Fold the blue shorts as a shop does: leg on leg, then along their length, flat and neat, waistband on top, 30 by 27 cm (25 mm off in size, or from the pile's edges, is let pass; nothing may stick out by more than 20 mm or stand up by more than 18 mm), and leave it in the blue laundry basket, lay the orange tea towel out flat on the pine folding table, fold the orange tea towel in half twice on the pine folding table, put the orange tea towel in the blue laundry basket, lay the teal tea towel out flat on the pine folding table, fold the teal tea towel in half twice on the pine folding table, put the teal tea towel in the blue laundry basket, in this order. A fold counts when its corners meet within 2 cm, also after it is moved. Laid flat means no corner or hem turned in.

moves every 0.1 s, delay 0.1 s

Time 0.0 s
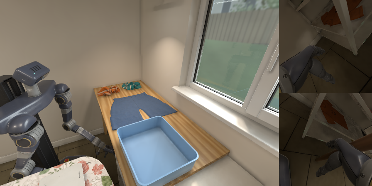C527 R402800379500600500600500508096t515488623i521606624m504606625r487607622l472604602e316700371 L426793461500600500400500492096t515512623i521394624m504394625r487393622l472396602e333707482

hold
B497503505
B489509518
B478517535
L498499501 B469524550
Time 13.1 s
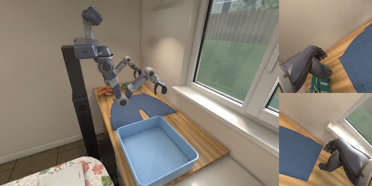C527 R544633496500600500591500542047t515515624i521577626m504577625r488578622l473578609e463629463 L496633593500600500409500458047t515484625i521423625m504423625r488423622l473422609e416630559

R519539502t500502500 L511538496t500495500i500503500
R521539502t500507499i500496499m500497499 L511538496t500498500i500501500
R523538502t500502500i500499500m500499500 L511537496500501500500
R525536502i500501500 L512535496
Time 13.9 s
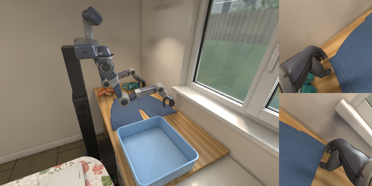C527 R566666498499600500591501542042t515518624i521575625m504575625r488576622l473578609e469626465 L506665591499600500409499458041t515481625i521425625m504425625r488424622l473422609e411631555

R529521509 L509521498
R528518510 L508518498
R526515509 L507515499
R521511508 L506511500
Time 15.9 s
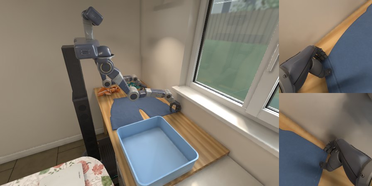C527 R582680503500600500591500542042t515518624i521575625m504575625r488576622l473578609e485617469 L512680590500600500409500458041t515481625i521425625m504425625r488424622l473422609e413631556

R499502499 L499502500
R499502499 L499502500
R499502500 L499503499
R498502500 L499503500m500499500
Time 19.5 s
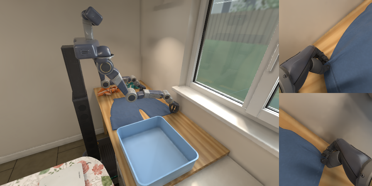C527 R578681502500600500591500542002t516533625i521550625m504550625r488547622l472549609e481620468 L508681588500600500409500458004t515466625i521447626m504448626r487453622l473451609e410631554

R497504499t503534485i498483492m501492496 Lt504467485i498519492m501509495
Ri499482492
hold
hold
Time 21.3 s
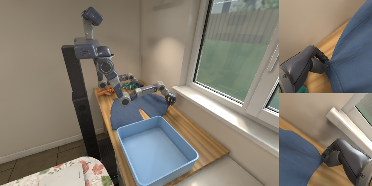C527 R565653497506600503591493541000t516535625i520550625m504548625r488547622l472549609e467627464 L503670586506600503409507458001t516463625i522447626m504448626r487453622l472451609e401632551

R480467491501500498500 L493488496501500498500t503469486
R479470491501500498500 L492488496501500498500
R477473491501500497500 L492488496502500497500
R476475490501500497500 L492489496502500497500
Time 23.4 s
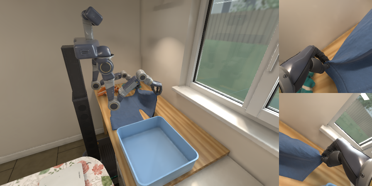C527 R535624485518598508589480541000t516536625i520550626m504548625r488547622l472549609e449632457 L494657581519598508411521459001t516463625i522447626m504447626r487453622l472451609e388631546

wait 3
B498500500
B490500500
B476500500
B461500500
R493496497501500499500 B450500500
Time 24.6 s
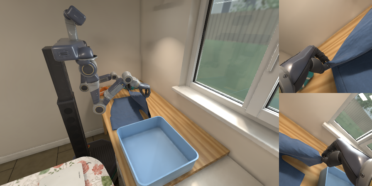C527 R506623472519598509589479540000t516536625i520550626m504548625r488547622l472549609e418632443 L465657568519598509411521459001t516463625i522447626m504447626r487453622l472451609e357631532

R502501501 B465500500
B478500500
hold
hold
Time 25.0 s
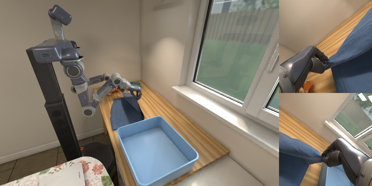C527 R493623466519598509589479540000t516536625i520550626m504548625r488547622l472549609e408632439 L452657562519598509411521459001t516463625i522447626m504447626r487453622l472451609e347631527

L503502502
hold
hold
hold
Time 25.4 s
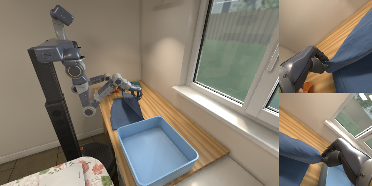C527 R495624467518598509589480541000t516536625i520550626m504548625r488547622l472549609e408632439 L454658563519598508411520459001t516463625i522447626m504447626r487453622l472451609e347631527

hold
R500500500
hold
hold
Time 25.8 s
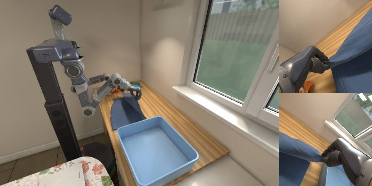C527 R494623466519598509589479540000t516536625i520550626m504548625r488547622l472549609e408632438 L453657563519598509411521459001t516463625i522447626m504447626r487453622l472451609e347631527

hold
hold
hold
hold
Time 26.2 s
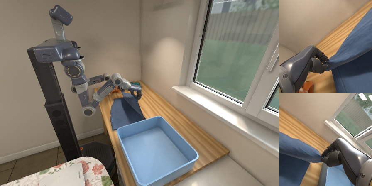C527 R494624467519598509589479541000t516536625i520550626m504548625r488547622l472549609e408632438 L453657563519598508411521459001t516463625i522447626m504447626r487453622l472451609e347631527

hold
R493504496501500499500 L497501499501500499500
R485508493501500497500 L495501498501500497500
R480510491501500496500 L493502497501500496500
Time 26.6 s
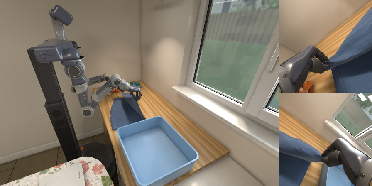C527 R492626465520597509589477540000t516536625i520550626m504548625r488547622l472549609e402632437 L453658562521597509412523459001t516463625i522447626m504447626r487453622l472451609e345631527

R479512490502500496500 L492503498502500496500
R478515490502500496500 L493504498503500496500
R477517490502500495500 L493505498503500496500
R476519489503499495500 L492506497502500495500
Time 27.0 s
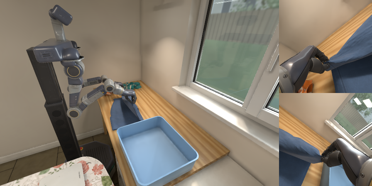C527 R483632461527596512587471540000t516536625i520550626m504548625r488547622l472549609e381629430 L450660562527596513413530460001t516463624i522446626m504447626r487453622l472451609e339630524

R476520488503499495500 L491507497502500494500
R475522488503500494500 L491508497503500494500
R475524489503500494500t503532486 L491508497503500495500
R476525489503500494500 L491508497503500494500
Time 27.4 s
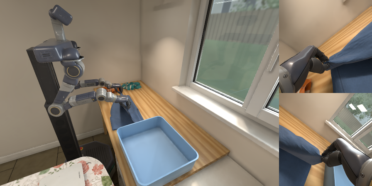C527 R472642457535592516584462539000t516536625i520550626m504549625r488547622l472549609e358618424 L447663561535592516416538461001t516463624i522446626m504447626r487453622l472451609e332627521

R477526489503500494500 L492509497503500494500
R477528490503500494500i499481491m501492495 L491511497503500494500
R479529490503501493500 L491511497503500494500
R482529489503501494500 L492511497503500494500
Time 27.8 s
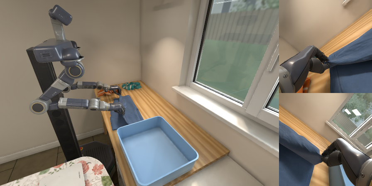C527 R462654453543588520580452537000t516537625i520552626m505550626r488547622l472549609e351602403 L443668560543588520420548463001t516463624i522446626m504447626r487453622l472451609e327624516

R485529489503501494500 L493511497503500494500
R488527492503500494500 L494511498502500494500
R489526494502500494500 L494512498502500495500
R489524496502500494500 L493511499502500495500
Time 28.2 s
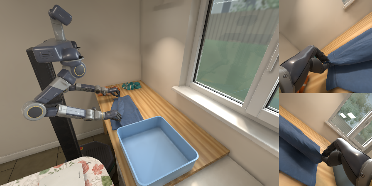C527 R457667449550583523576445535000t516537625i520552626m506550626r488547622l472549609e366596381 L441672558551583523424556466001t516462624i522446626m504447626r487453622l472451609e327622509

R490523497502500495500m499490495 L493510499502500495500
R493520498502500496500 L495509499502500496500
R495517498501500497500 L496508499502500497500
R497510499
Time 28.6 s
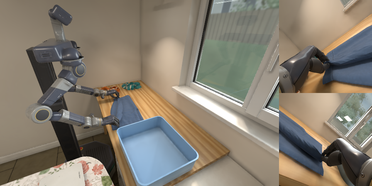C527 R453676448556579526572439533000t516538624i520553626m503548625r488547622l472549609e372599381 L439676558556579526428561467001t516462624i522446626m504447626r487453622l472451609e329621505

Ri498478490
hold
L499500501
Rt502530486
hold
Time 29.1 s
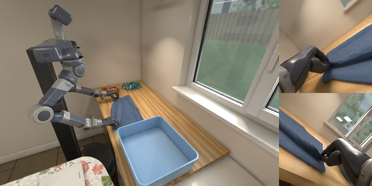C527 R453677448556579525572439533000t517538624i522552626m503547625r488547622l472549609e372599381 L438677558556579526428562468001t516462624i522446626m504447626r487453622l472451609e329621505

R500500500 L500501501
R501501501 L501501502
hold
hold
hold
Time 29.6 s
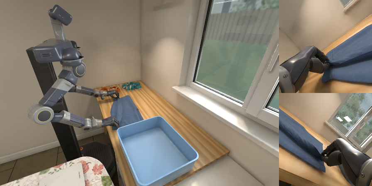C527 R453677448556579525572439533000t517538624i523552626m503547625r488547622l472549609e372600381 L439677558556579526428562467001t516462624i522446626m504447626r487453622l472451609e329622506

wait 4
R499499500t501528487i497480491m502495497r500501500l500501500 L499500500t503472487i497518492m501509495r500499500l500499500
R498498500500500501500t500513495i498494497m501505500r499510501l498508501 L498499500499500501500t501487494i498505497m500499498r499490501l499493501
R498498500t498491500i499512500m500517501r499520501l498519501 L498498500t499507499i499489500m500487499r499479501l498480501
R499498499499500501500t498480501i500519500m500529503r499525500l500525500 L499498500499500502500t499518500i495479499m499481500r500478501l499474500
R499498499499500502500t498478500i500519499m501524500r501517499 L499498500t500522501i498480499m500485499r501486499l501484499
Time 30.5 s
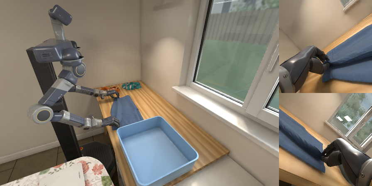C527 R453676447554580525573440534016t516532624i521562626m503563626r487565623l470566610e372599381 L438676558554580525427560467016t515467623i522438626m504436625r486435623l471434611e328621506

R498498500t499486500i500514499m501513499r501510499 L499498500499500501500m500489500r501492499l501493499
R498498500499500501500t500496499i500506499m500502498l501504499 L498499499t500505500i499496500r500494499l501496499
R498498500499500501500i500502500m500499500l501502500 L498498499500500501500
R498498500500500501500 L498498500500500502500i500501500
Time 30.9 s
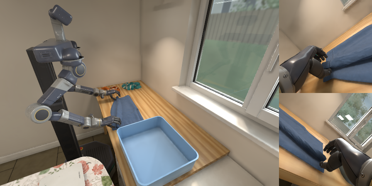C527 R452676447553582524574442534041t515519624i521575625m504575625r488574622l472576609e370598381 L438676558553581524426558466041t515482624i521425625m504426625r487426622l472424609e327621506

R498498500500500501500i500499500 L499498500499500502500
R499498500499500502500 L499498500
R499498500 L498498500499500501500
hold
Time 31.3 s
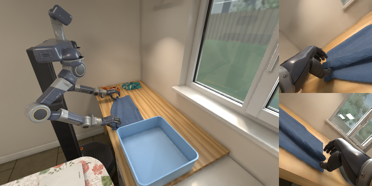C527 R452675447551583523575444535041t515519624i521574625m504574625r488575622l472577609e369597381 L437675558551583523425556466041t515481624i521426625m504425625r487425622l472423609e325621507

hold
hold
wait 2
Re494501504
Re484502511
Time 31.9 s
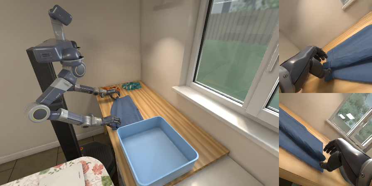C527 R452675447551583523575444535041t515519624i521574625m504574625r488575622l472577609e368597381 L437675557551583523425556466041t515481624i521426625m504425625r487425622l472423609e325621507

Re479503516
Re479503518
Re481503518
Re483503517 L500500500
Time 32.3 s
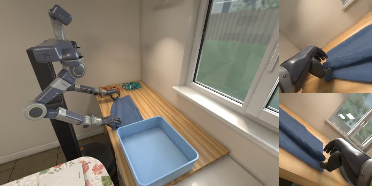C527 R452675447551583523575444535041t515519624i521574625m504574625r488575622l472577609e359598389 L437675558551583523425556465041t515481624i521426625m504425625r487425622l472423609e325620507

Re485503517
Re486503516
Re488503516
R498494501499501502500t500493500i500507500m500507500r500508500l500506500e485499516 L499495499499501502500t500507500i500493500m500493500r500493500l501495500
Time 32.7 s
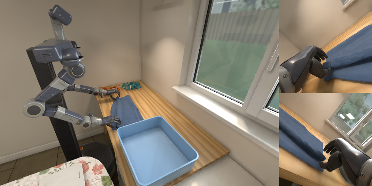C527 R452675447551583523575444535041t515519624i521574625m504574625r488575622l472577609e355600395 L437675557551583523425556466041t515481624i521426625m504425625r487425622l472423609e325621507

R494481503497503507500t500485500i500515500m500515500r500513500l500514499e479488514 L496482496497503507500t500515500i500485500m500485500r500486500l500486500
R492475506495504511500r500513500l500513499e478484514 L496475493496504511500r500486500
R495481510495504512500r500509500 L500481491495504512500l500492499
R500490515495505513500t500497500 L505490489495504513500
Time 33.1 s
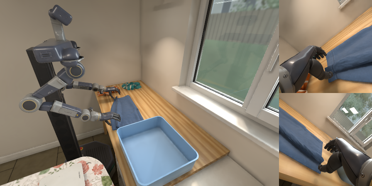C527 R449667449540590516584457533069t515505624i521588625m504589625r487588622l472591608e345596404 L435667554540590516416543467069t515495624i521411625m504411625r487411622l472409609e319620520

R504495523495505513500 L510494486496505513500
R507497529496504513500 L513497485496505513500
R508498532496504513500 L515498485495505513500
R508498532496504514500 L515498485495504514500
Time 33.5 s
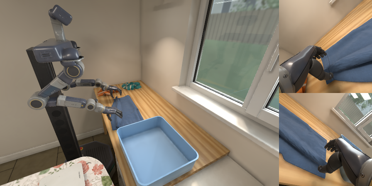C527 R451666461521597507593477529070t515504624i521589625m504589625r487590622l472591608e344605424 L440666548522597507407523471071t515496624i521411625m504411625r487410622l472409609e327626528

R509499529496504514500 L515499487496504514500
R510500524496504513500e529529522 L514500488496505513500
R510502517497505513500e536530508 L513502491496505513500
R510507511497505514500 L512506493496504514500
